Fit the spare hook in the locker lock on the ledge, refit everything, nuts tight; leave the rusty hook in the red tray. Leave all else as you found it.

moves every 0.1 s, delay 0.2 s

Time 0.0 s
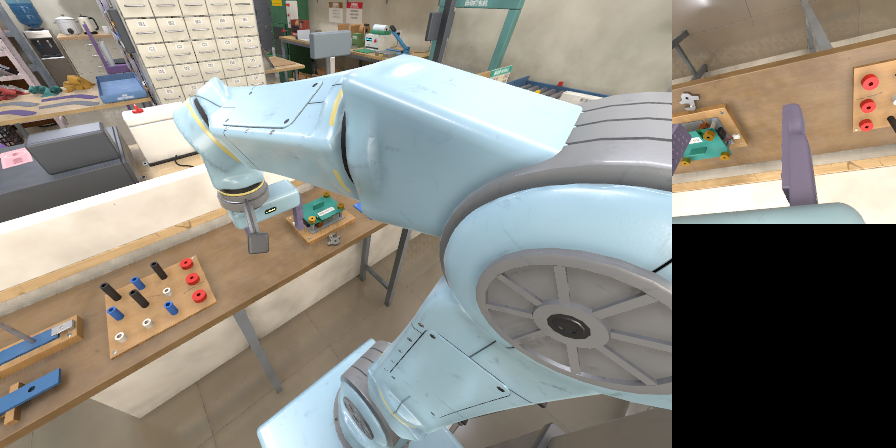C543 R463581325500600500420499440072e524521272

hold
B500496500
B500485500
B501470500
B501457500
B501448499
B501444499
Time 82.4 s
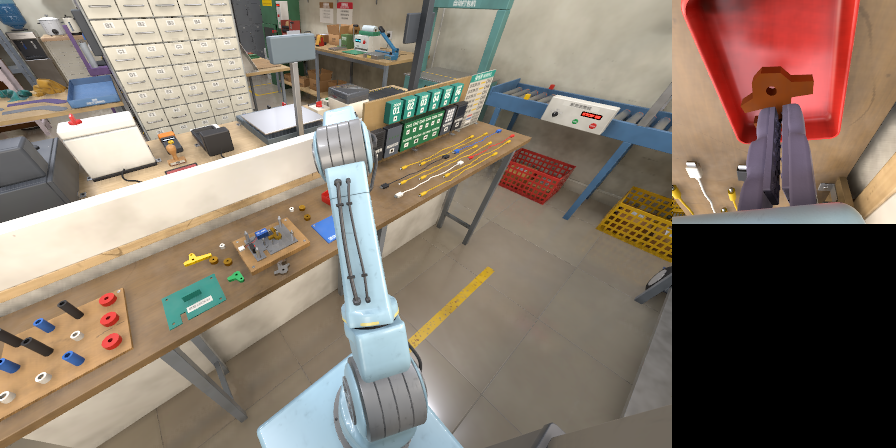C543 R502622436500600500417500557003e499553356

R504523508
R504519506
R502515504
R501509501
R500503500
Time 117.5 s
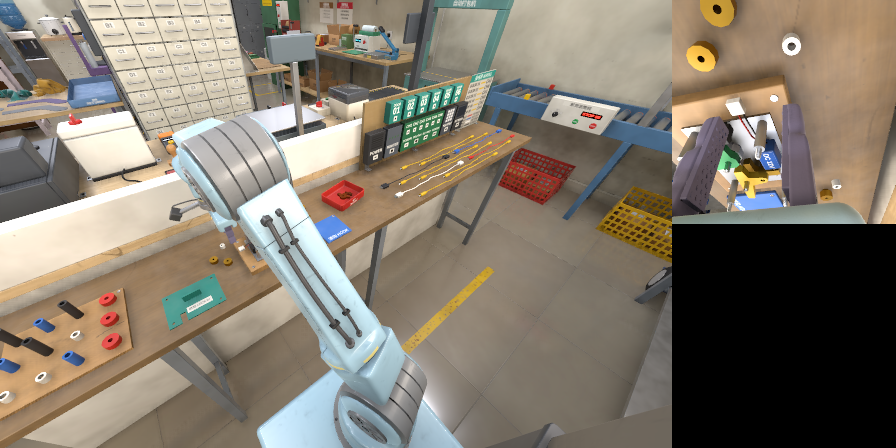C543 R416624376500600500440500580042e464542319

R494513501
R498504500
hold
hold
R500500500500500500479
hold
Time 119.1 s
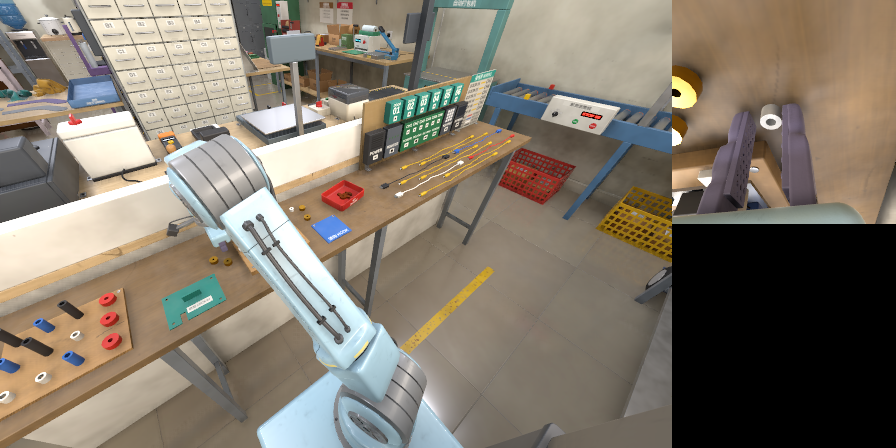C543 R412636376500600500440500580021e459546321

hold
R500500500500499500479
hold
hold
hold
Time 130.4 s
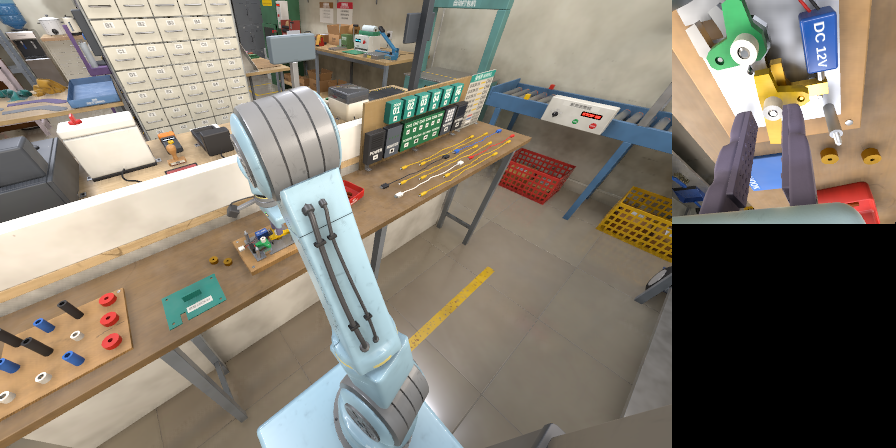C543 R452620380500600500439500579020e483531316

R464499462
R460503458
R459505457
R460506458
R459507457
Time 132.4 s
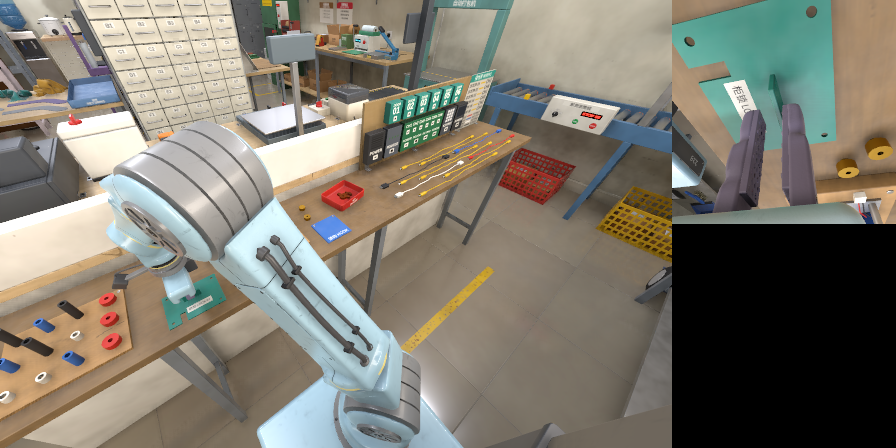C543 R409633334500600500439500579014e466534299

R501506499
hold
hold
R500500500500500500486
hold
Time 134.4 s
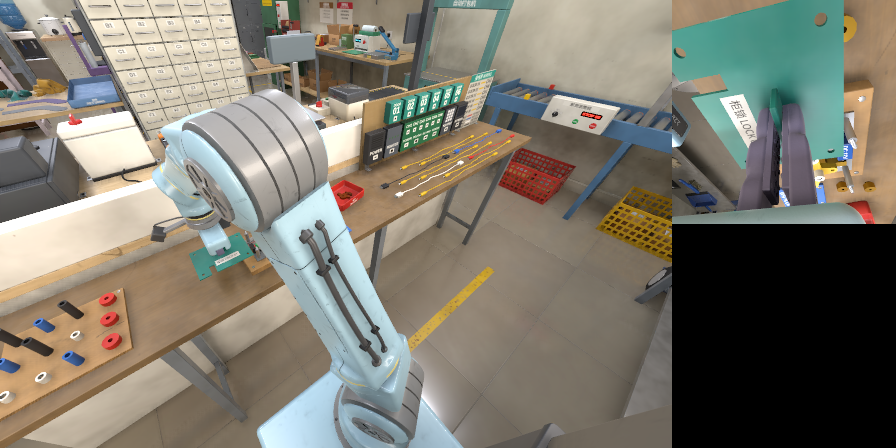C543 R432614359499600500439500579004e481528304

R535500540500500499500
R529504534
R521509524
R512512513
R504510504
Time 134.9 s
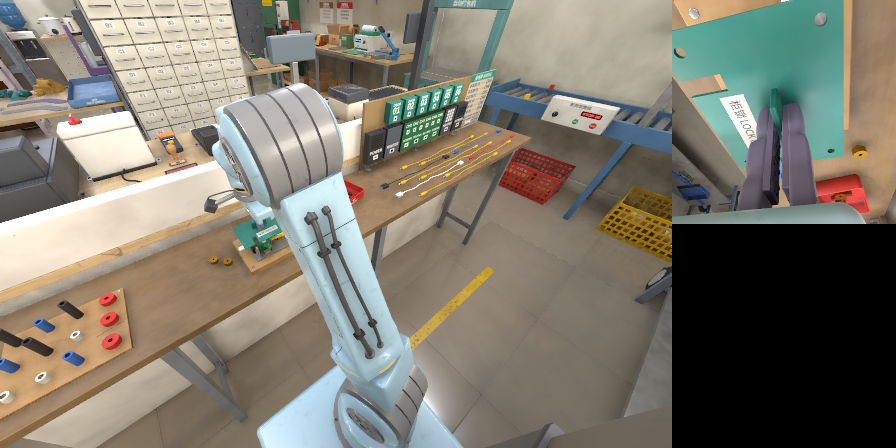C543 R447615377500600500439500579004e483530312

hold
hold
R499499500
hold
hold
R500500500
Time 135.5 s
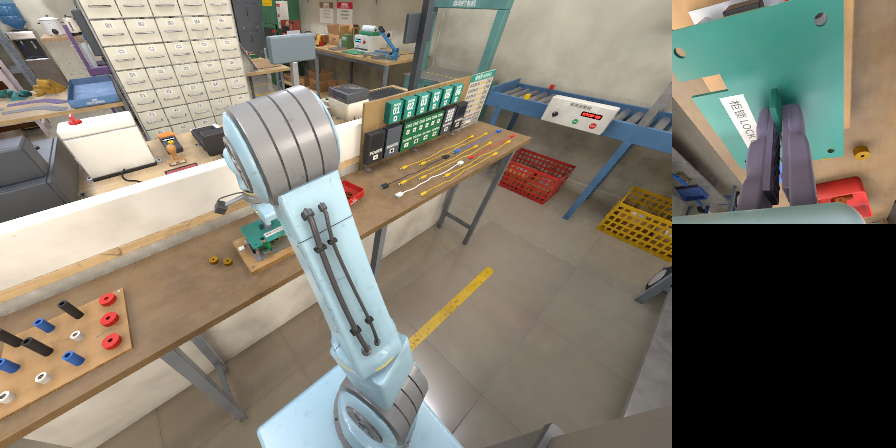C543 R448618378500600500439500579004e482531314

R500502500
R500504500
R500504500
R500504500
R500504500
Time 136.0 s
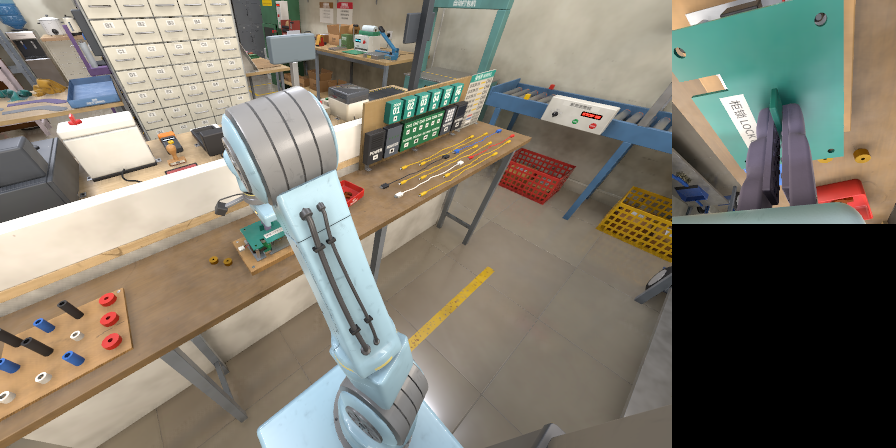C543 R447620378500600500439500579004e482531314

R500504500
R500504500
R500504500
hold
hold
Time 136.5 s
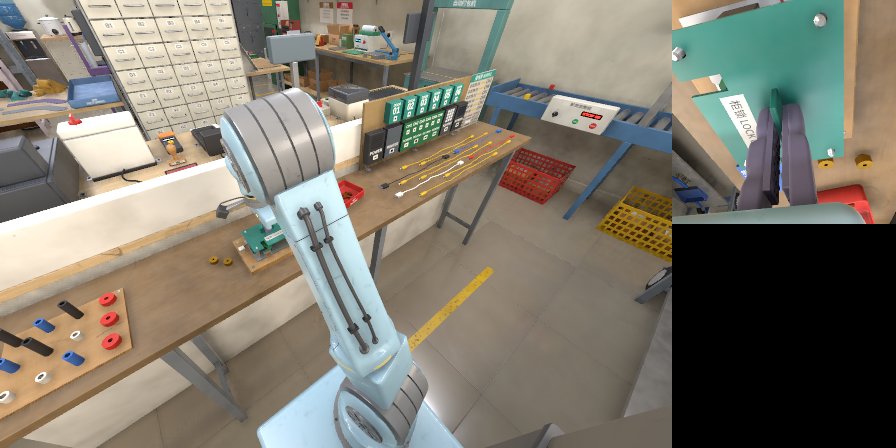C543 R447622378500600500439500579004e481532315

R500501500500500500522
hold
hold
hold
hold
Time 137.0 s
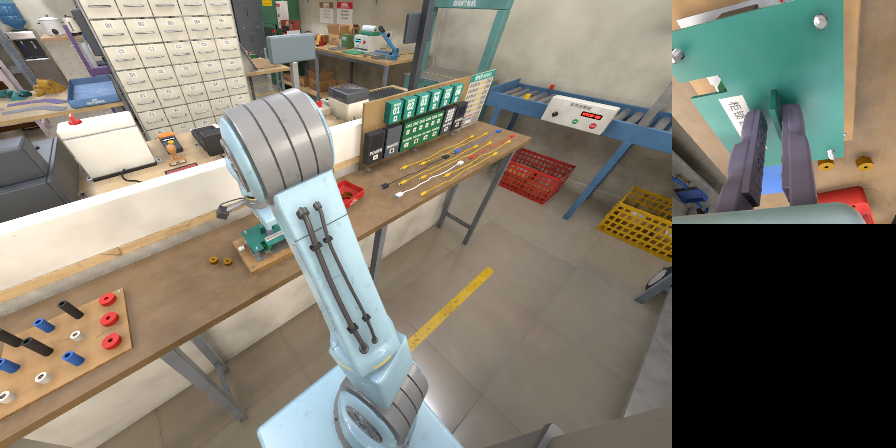C543 R447622378500600500439500579026e481532315

hold
R500499500
R500490500
R499479501500499500500
R494474498500494500500
R488475494500487500500
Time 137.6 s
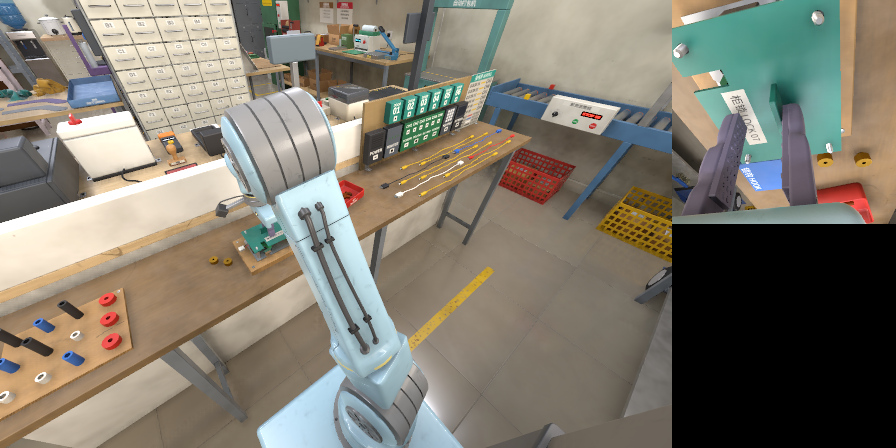C543 R447616378500600500438500578028e482531314

R476487487500473500500
R465503481500459500500
R461513479500452500500
R466516481500451500500
R467518482500449499500
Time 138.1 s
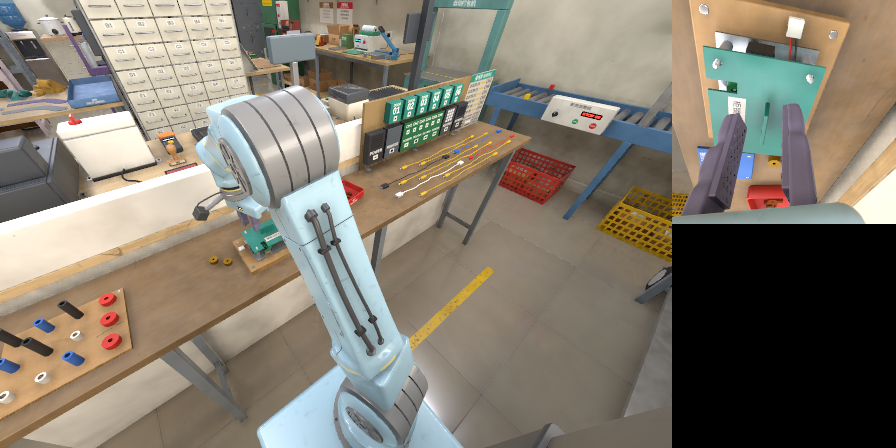C542 R432615370500600500403500524028e481531313

R467519482500449499500
R468520482500452500500
R469521483500456500500
R473521485499465500500
R480519489500476500500
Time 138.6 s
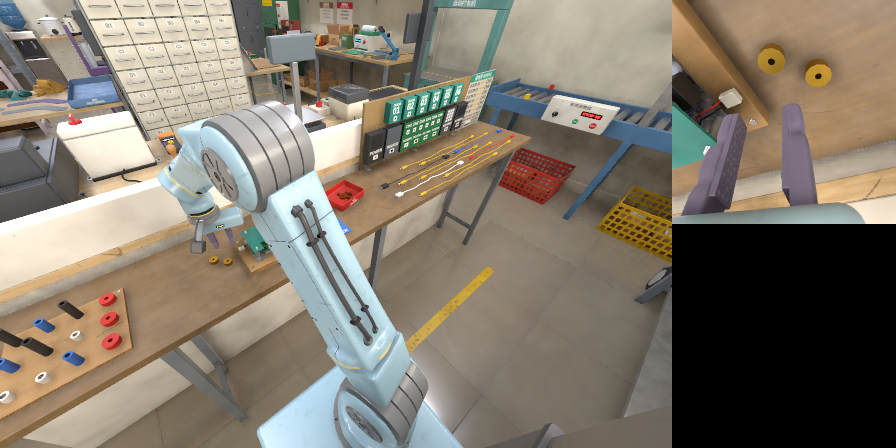C543 R416624361500600501416500445028e473536317

R490511494500488501500
R496504498500496501500
hold
R500500500
hold
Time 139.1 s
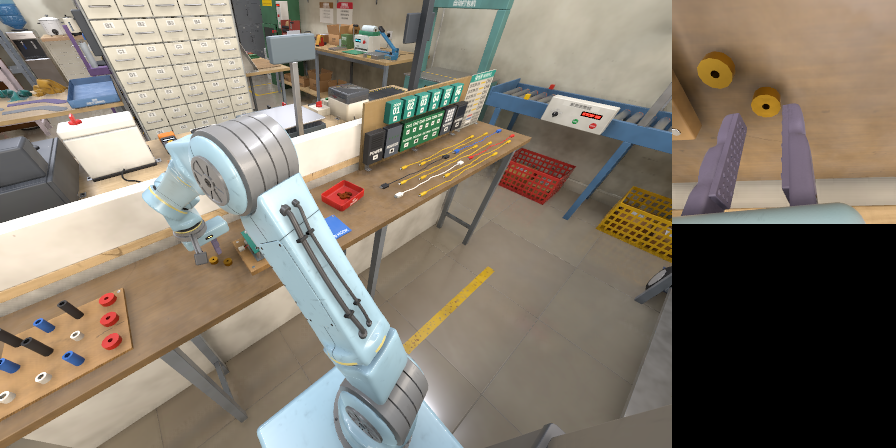C543 R410629358500600500431500428028e470538319

R500507500
R500515501
R500516501
R501509501
R501503501
hold
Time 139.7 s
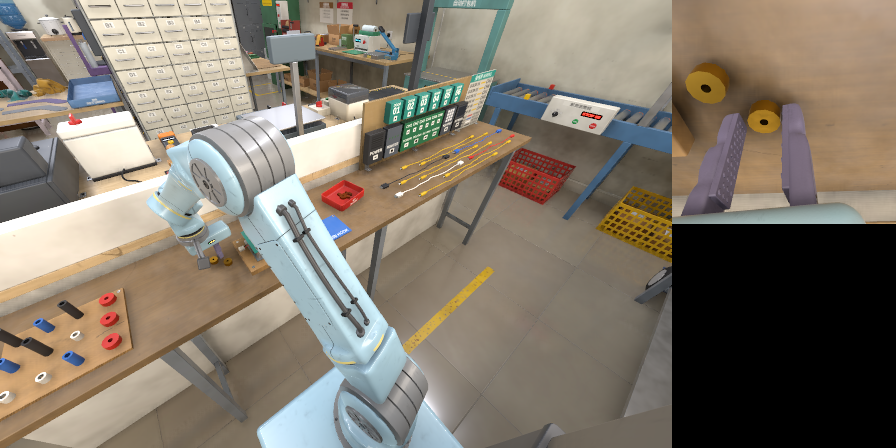C543 R411635358500600500431500428028e468540320

hold
R500500500500500500472
hold
hold
hold
hold
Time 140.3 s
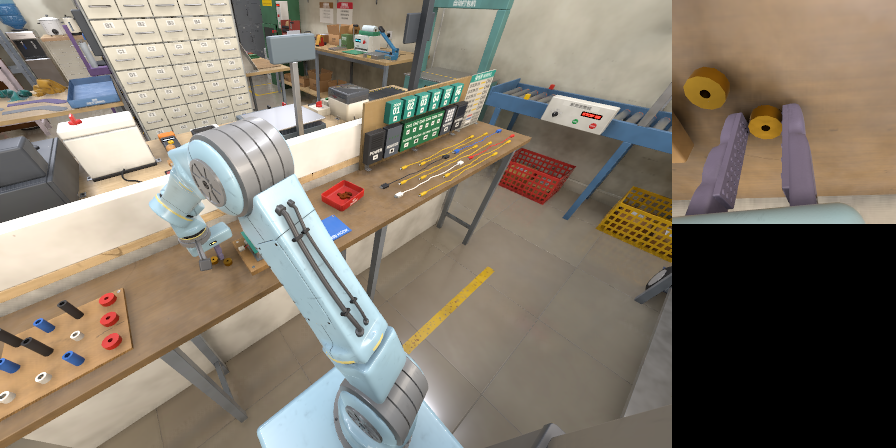C543 R411635358500600500431500428020e468540321

hold
hold
R502491500
R505480501
R518471502500502500500
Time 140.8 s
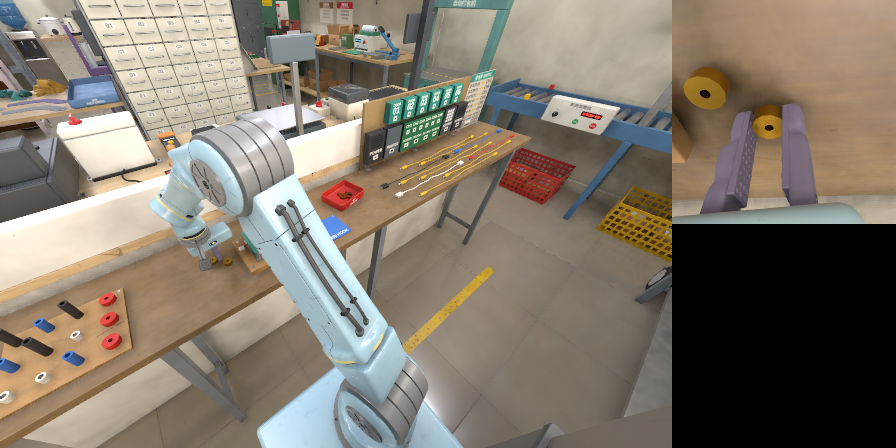C543 R411634358500600500431500428020e469539320

R533467502500505500500
R545468501500507500500
R549473501500507499500
R547482501500506499500
R542489500499505500500
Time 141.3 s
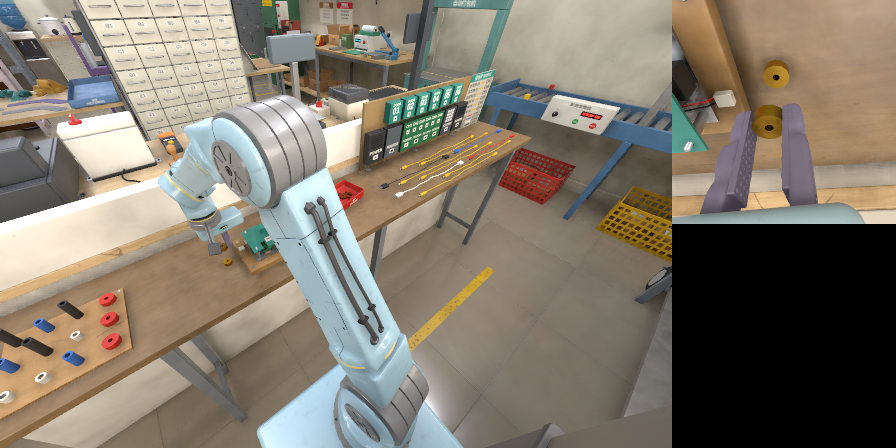C543 R429618359499600501425500434020e484529312

R529500500
R514509501500501499500
R503510501
R501504500
hold
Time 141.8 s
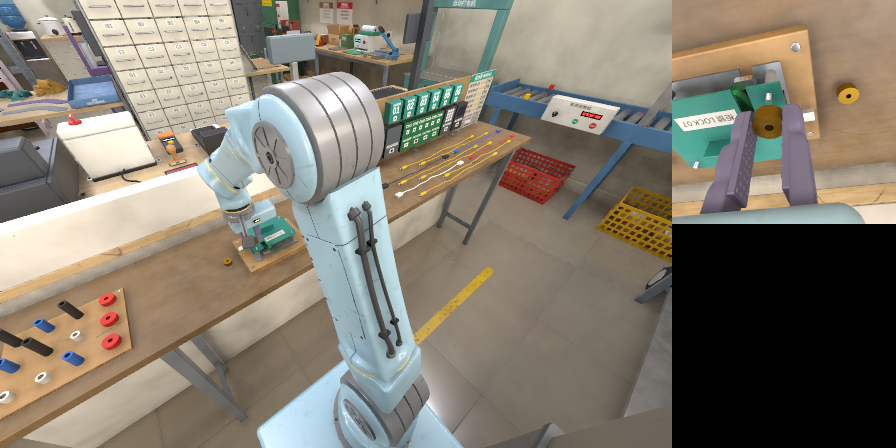C543 R442618360500600500422500438020e491526309

hold
R500503500
R500506500
R500507501
R500505501500504500500
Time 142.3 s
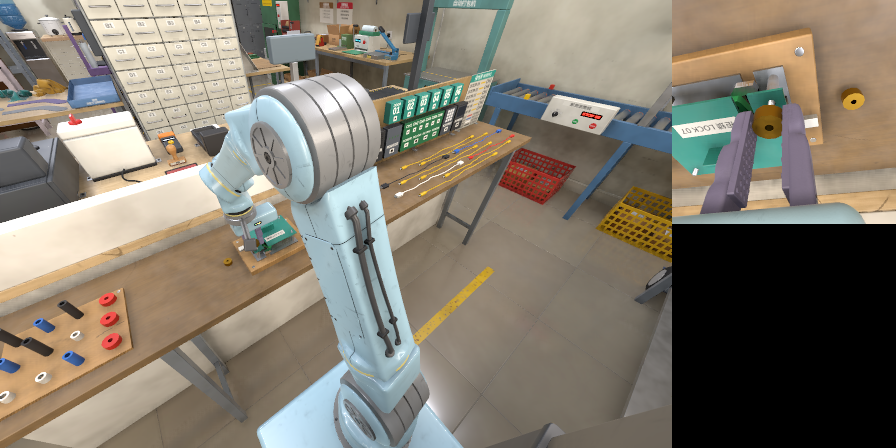C543 R442620359500600500422500438020e491527310

R499503502500520501500
R498501503500538500500
R499502504500549500500
R499502504501550501500
R500501503501536500500
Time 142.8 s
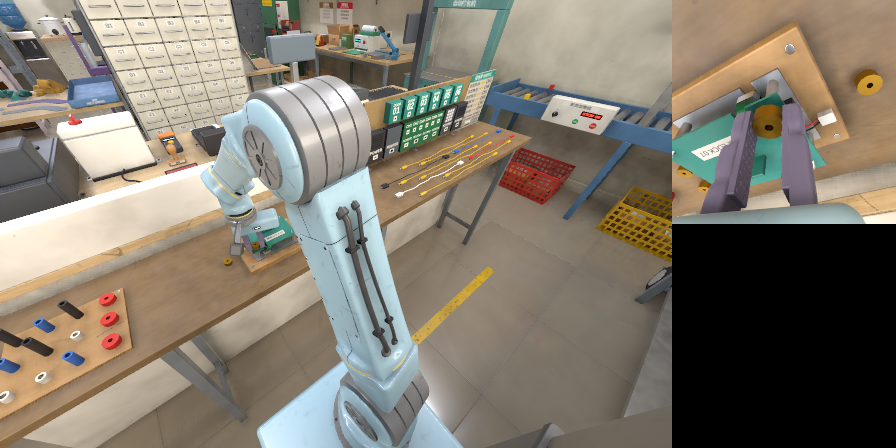C542 R442621361500600500400500491020e488527310

R500501501500515500500
hold
hold
R500502500500500500510
R500502500500500500509
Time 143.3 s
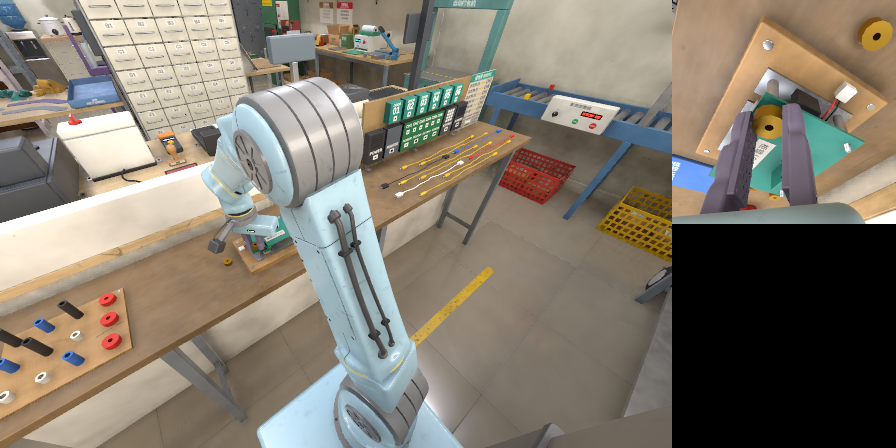C543 R442621361500600500401500513020e487527309

hold
hold
R501500503
R504500509
R508500512
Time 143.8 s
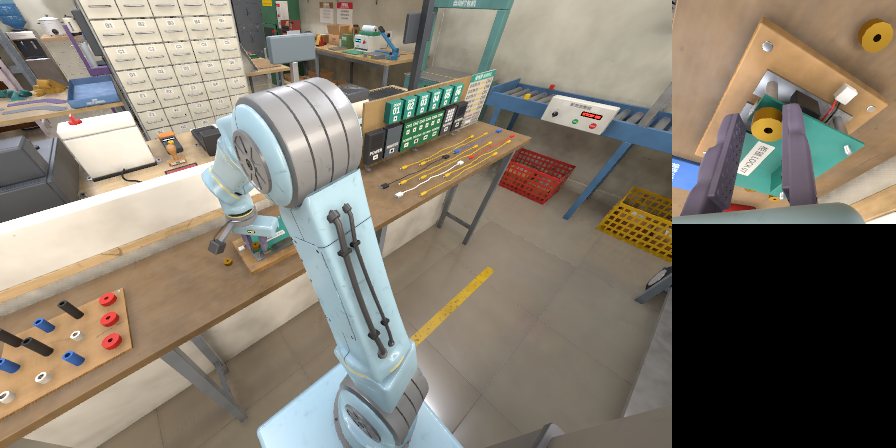C542 R442621362500600500401500513029e487528309

R515500508
R520500501
R519500491
R510500486
R503500481
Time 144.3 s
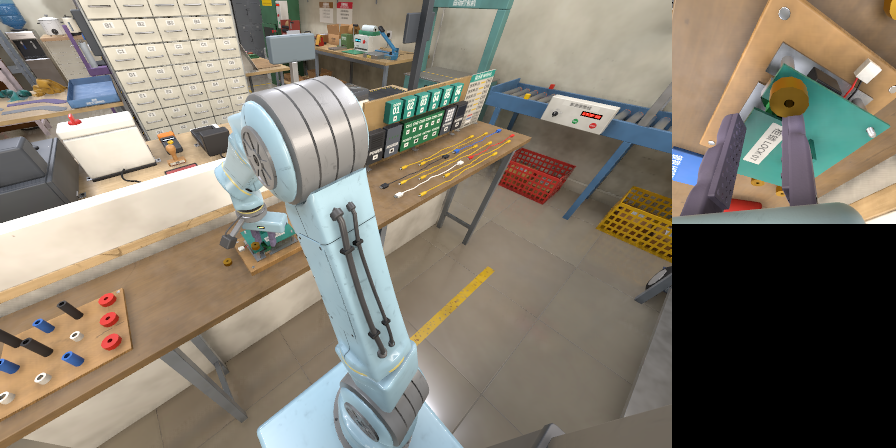C543 R448621365500600501401499514029e489527309

R495500480
R489500486
R484500492
R479500498
R481500508
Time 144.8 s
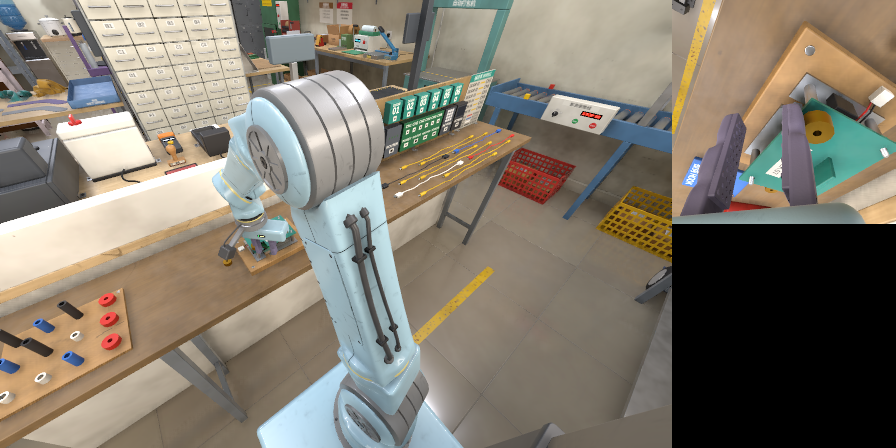C542 R446622357501600500401501514029e490526306

R490500514
R498500519
R505500519
R509500515
R515500508
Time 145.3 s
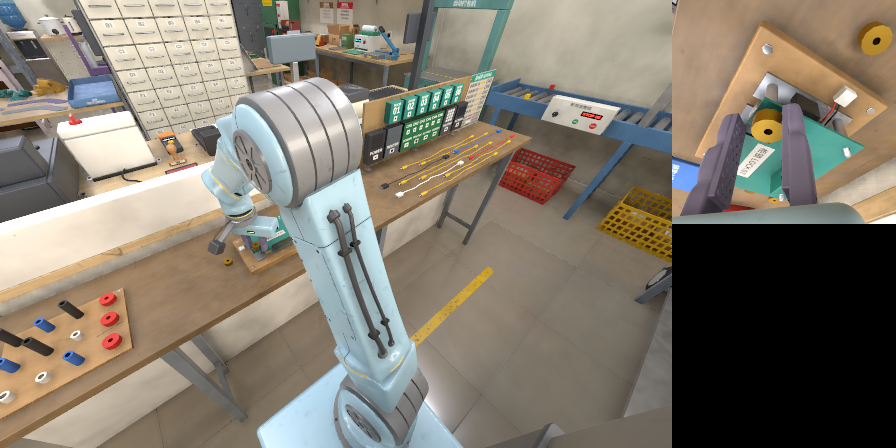C542 R442622363500600500401500513029e487528310

R519500500
R518500490
R510500485
R502500481
R494500481
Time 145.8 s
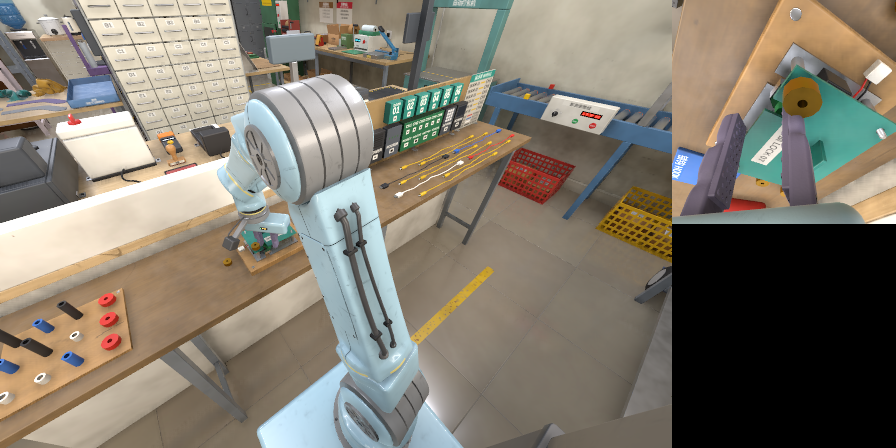C543 R449622362500600501401500514029e490526308

R488500486
R483500492
R478500498
R481500509
R491500515
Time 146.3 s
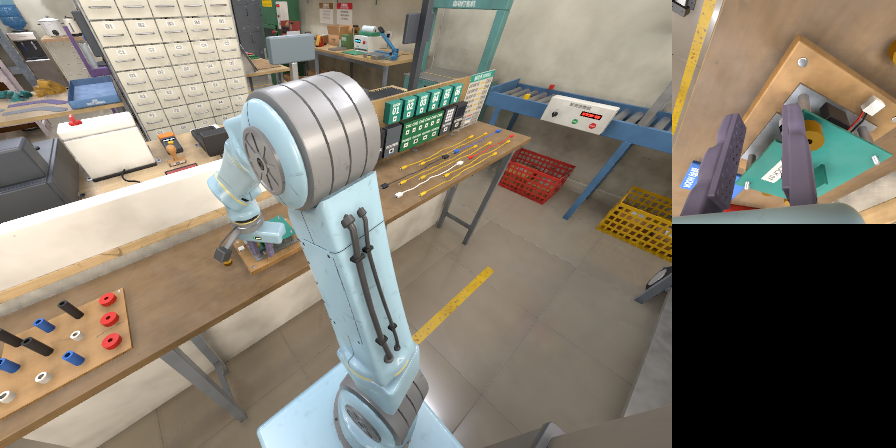C542 R443622357501600500401501513029e489526307

R499500519
R505500518
R510500514
R515500508
R521500500
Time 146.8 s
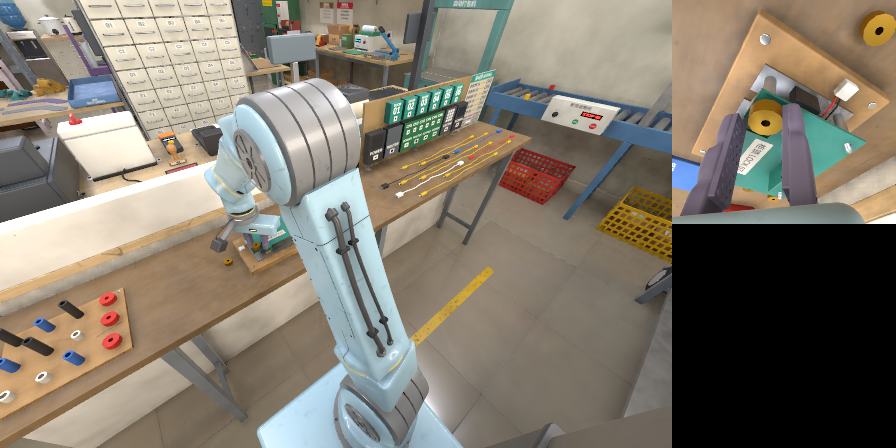C543 R443622365499600501401499513029e487528311

R521500489
R513499484499496500500
R505499481499485500500
R497500483500477499500
R490500488500474499500
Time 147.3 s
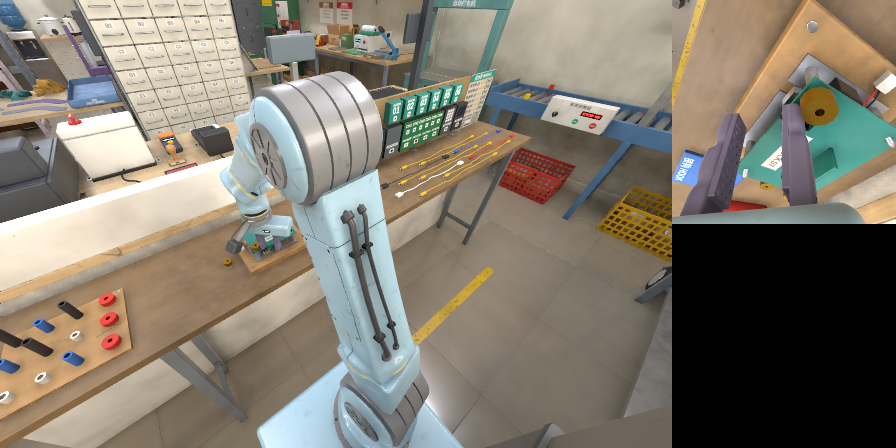C543 R450622359500600500400500499029e492526307

R486500492500473500500
R483500498500474500500
R484500504500474500500
R490500508500474500500
R497500508500479500500
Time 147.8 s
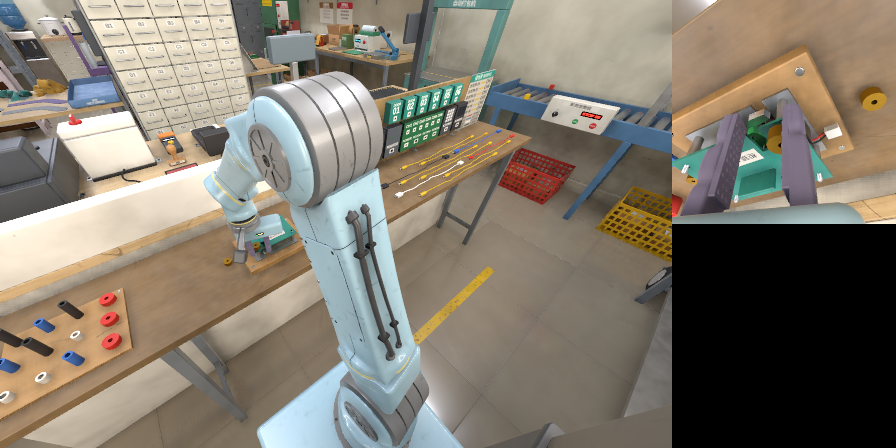C543 R443622357500600500411500455029e490526308

R499500505500488500500
hold
hold
R500500500500501500472
hold
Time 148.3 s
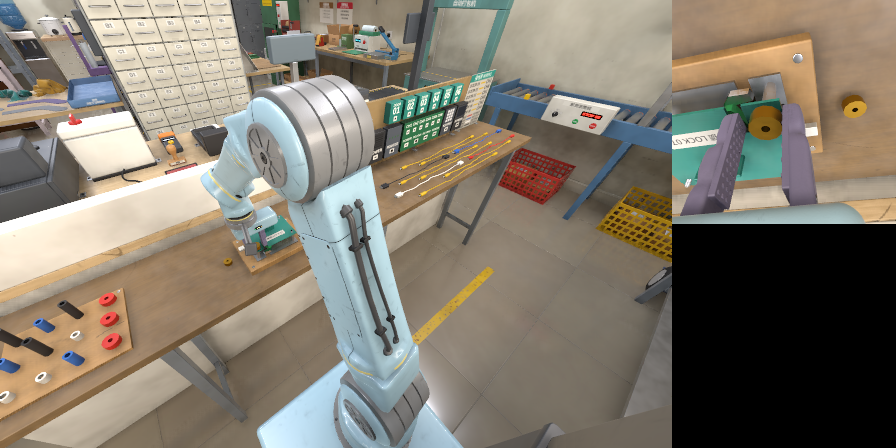C543 R442622359500600500422500438029e490527310

hold
hold
hold
hold
R499500499500501500500
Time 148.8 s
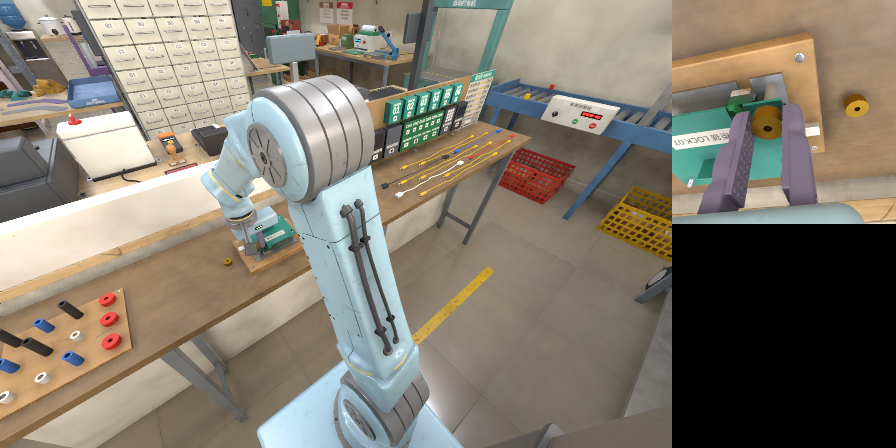C543 R442622359500600500421500438021e490527310

R499500500500512500500
R499500502500527500500
R499500503500535501500
R499500503500537501500
R499500503500537500500
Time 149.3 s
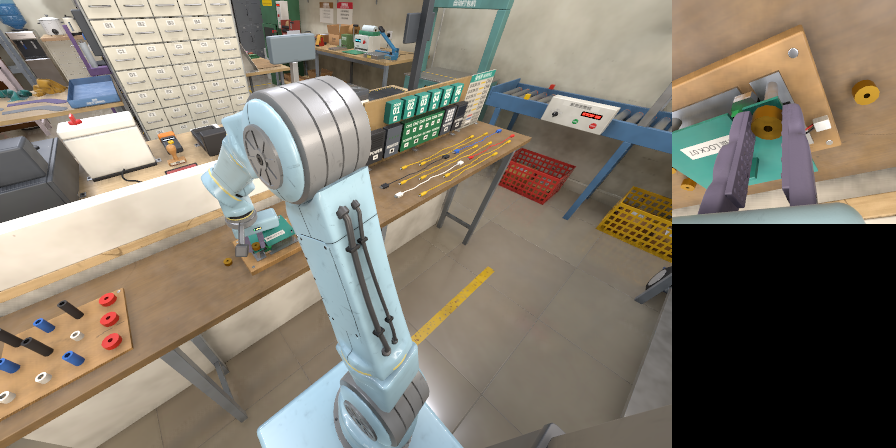C543 R442622361500600500403500474020e489527310

R500500503500537500500
R500500503500537500500
R501500503500536500500
R501500502500537500500
R502500502500537500500
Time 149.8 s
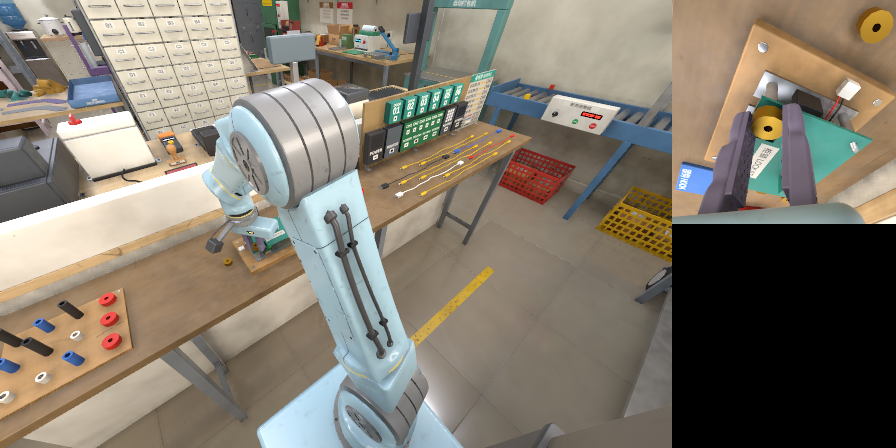C543 R442622362500600500409500542020e486528309

R502500502500537501500
R502500502500537501500
R503500502500537500500
R503500502500536500500
R503500501500529500500
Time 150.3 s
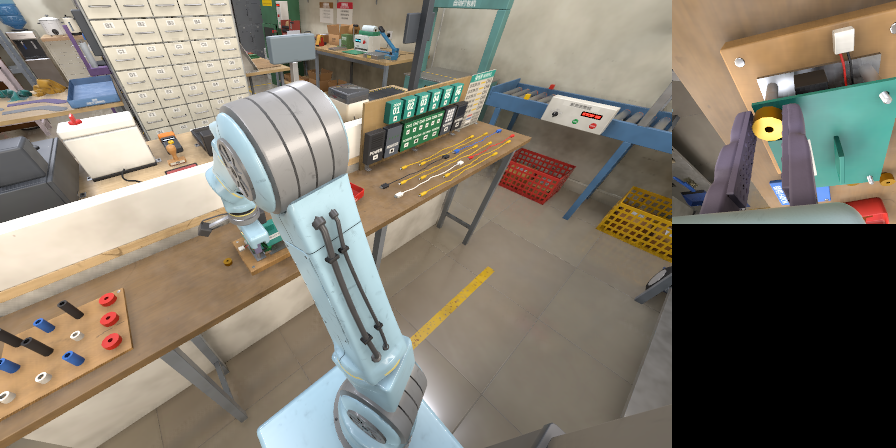C543 R443622363500600500456500590020e484528307

R499500499500488500500
R498500499
hold
hold
hold
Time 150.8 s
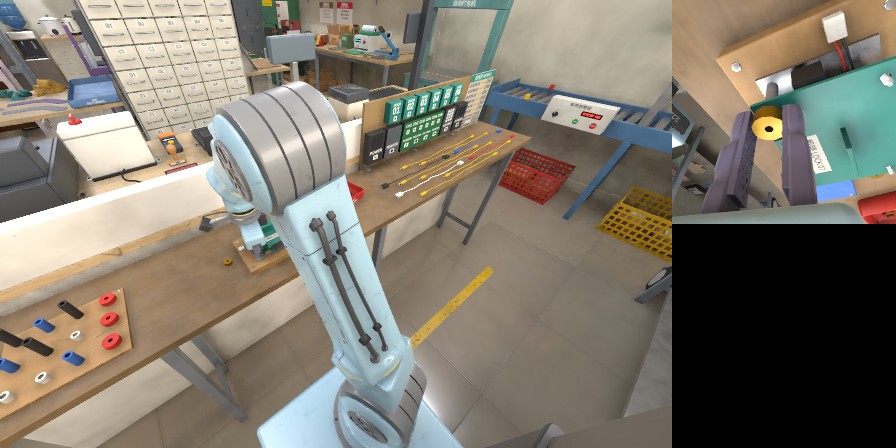C543 R443622363500600500454500589020e483528307

R500500500500499500510
R500500500500499500509
hold
hold
R500494500500499500500
R499481500500497500500
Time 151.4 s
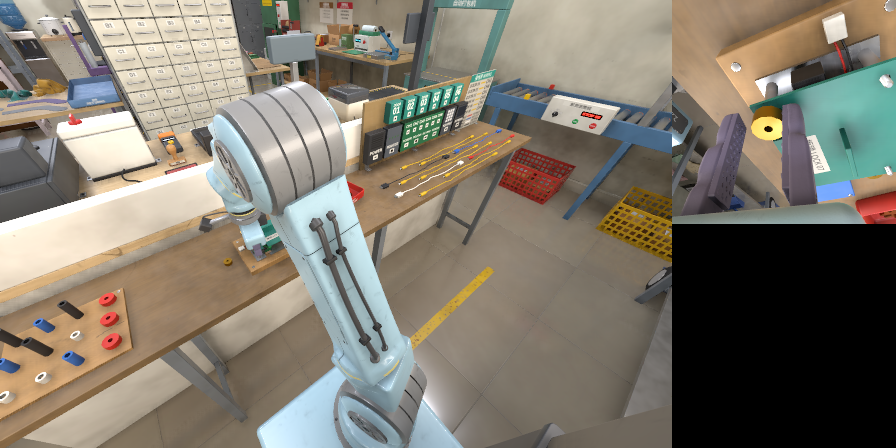C543 R443622363500600500453500588029e483528307

R496474499500486500500
R490480497500465499500
R485491496500450499500
R484501494500445500500
R485507494500445500500
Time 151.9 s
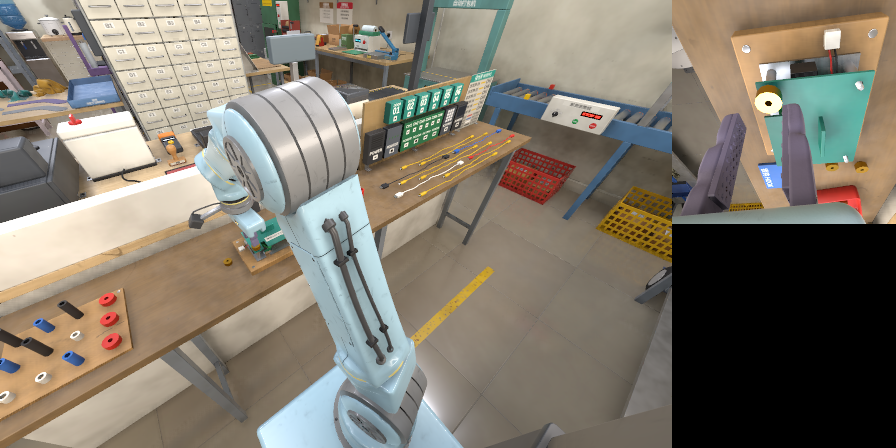C543 R438613362500600500413500549029e486527306

R486510495500444499500
R487510495499444499500
R488511495499444500500
R488511496500443500500
R489512496500443500500
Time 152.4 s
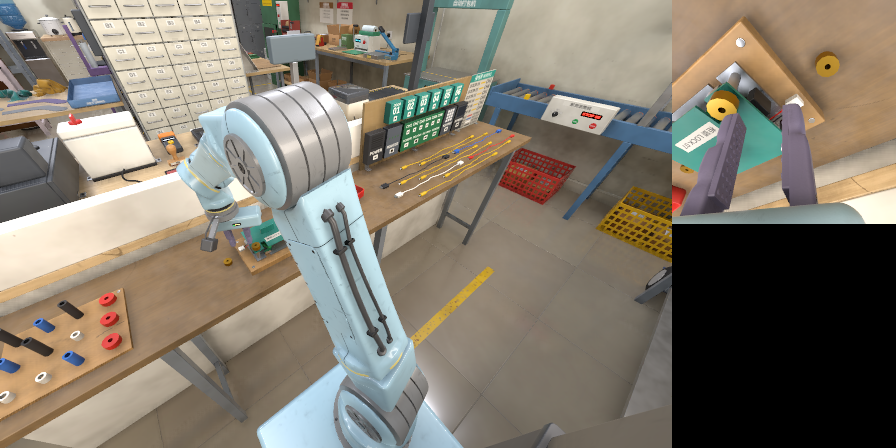C543 R431618359500600500415500448029e484529311

R489513495500444500500
R489514495500444500500
R489516496499447500500
R490520497499450500500
R493518497500461500500
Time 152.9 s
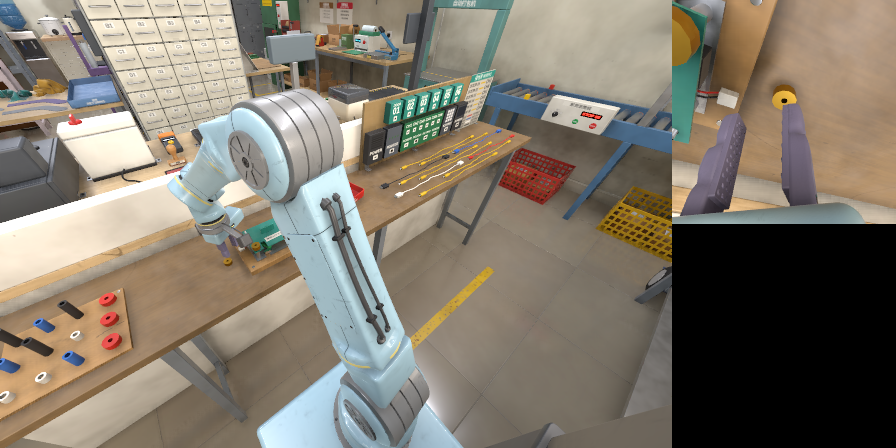C543 R425626357500600500501500400029e482532317

R497509498500480500500
hold
hold
hold
R500508500501501501500
